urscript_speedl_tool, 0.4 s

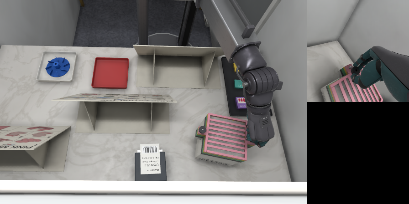R 361 693 181, 0 100 0, 36 0 -93, 18, tips 15 31 122, 24 64 123, 6 64 122, -8 28 65, -17 31 57. Base. Camera 902, 2 92 40, 100 -3 0

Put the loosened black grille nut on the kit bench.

speedl(in_tool([-0.111, -0.194, -0.017, 0.00, 0.00, 0.35]), a=5)
rq_move(245)
set_thumb([0.000, 0.000, 0.000])
set_index([0.000, 0.000, 0.000])
set_middle([0.000, 0.000, 0.000])
set_ring([0.000, 0.000, 0.000])
set_little([0.000, 0.000, 0.000])
set_base([0.000, 0.000, 0.000])
